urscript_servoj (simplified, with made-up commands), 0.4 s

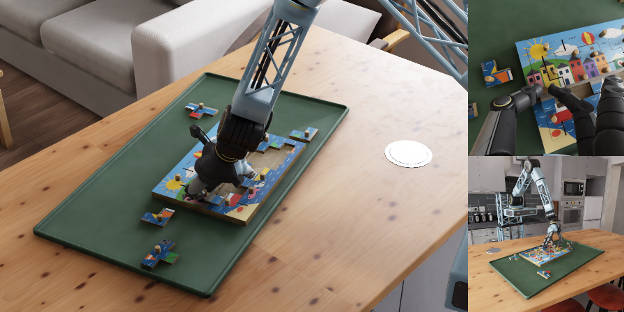R joints 11 48 12 113 63 -22 38, 776 -77 52, 45 -23 -86, -36 -93 6, 8, tips 0 -18 176, 30 114 166, 0 13 178, -30 115 164. Torso joints 725. Base. Camera 73 1161 1160, 37 -73 -58, -90 -44 -3
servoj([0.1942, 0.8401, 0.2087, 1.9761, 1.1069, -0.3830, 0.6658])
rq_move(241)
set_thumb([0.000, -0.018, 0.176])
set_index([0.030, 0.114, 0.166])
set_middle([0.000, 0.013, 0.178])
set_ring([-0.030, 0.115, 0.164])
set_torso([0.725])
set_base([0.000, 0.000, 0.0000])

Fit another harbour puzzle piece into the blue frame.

servoj([0.1966, 0.8529, 0.2135, 1.9705, 1.0936, -0.3901, 0.6764])
rq_move(255)
set_thumb([0.000, -0.016, 0.175])
set_index([0.030, 0.120, 0.161])
set_middle([0.000, 0.010, 0.177])
set_base([0.000, 0.000, -0.0001])
